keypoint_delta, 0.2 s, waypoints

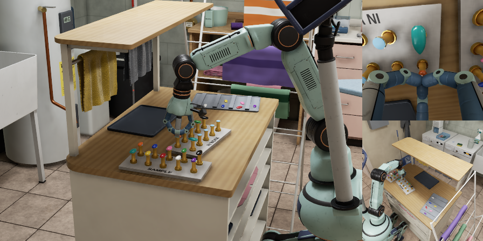R -10 693 1656, -9 99 5, -89 -6 -46, 0, tips 0 -9 130, 6 4 130, -7 3 130. Base. Camera 1600, 0 36 93, 100 0 0

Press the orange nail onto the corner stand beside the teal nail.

R500494500500501500500501500t500501500i496498498m504498498
